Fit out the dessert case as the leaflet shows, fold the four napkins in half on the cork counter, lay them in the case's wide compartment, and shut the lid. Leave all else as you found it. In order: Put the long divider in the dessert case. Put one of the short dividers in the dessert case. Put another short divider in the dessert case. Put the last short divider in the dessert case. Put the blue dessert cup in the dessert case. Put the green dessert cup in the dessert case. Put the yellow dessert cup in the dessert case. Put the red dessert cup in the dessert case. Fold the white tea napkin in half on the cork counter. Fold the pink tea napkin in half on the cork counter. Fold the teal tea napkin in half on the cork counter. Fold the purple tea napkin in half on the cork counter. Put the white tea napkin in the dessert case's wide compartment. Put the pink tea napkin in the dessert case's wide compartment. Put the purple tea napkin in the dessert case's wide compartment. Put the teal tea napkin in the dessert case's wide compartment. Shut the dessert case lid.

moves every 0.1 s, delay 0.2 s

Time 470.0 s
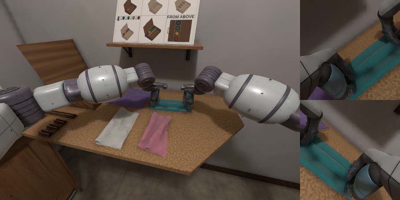C532 R554602396502600503501497600013t521541653i530574655m506575654e632561284 L504602403499600503474503404013t521459653i530425654m506425654e393554325 E510532

L500502501
R500501500 L500502500
hold
R500502500 L500502500
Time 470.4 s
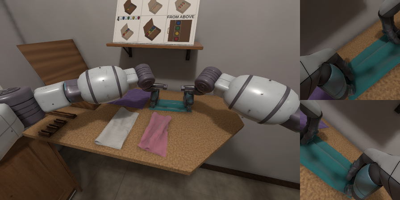C532 R554603396502600503501497600013t522541653i530574655m506575654e632561284 L504603404499600503474503404013t521458653i530425654m506425654e394555325 E510532

hold
Lt501501500
R500501501
hold
Rt499498500i500503500m500502500 Lt501504500i500498500m500497500
R500501501t499496500i500504500m500503500 L501502501i500497500
R500502502t499497500m500502500 L501502502t501505501
R500502503t500494500i500505500m500503500 L501502503t501507501i500495501m500497501
R500502503 L501502503i500495501
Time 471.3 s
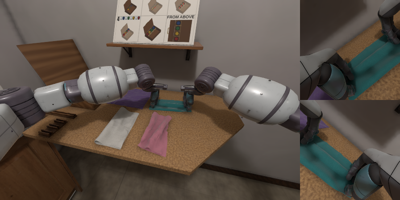C532 R554603396502600502501497600016t521540653i530576654m506576654e632561284 L504603404499600503474503404016t521460653i530424654m506423654e394555326 E510532

R501502504t500493500i500506500m500504500 L501502503t501508501i500493501m500496501
R501502504 L501502503i500496500m500498500
R501502503t500492500i500507500m500505500 L501503503t500509501i499493500m500494500
R500502503t500493501 L501503503t500506501i499497500m500497500
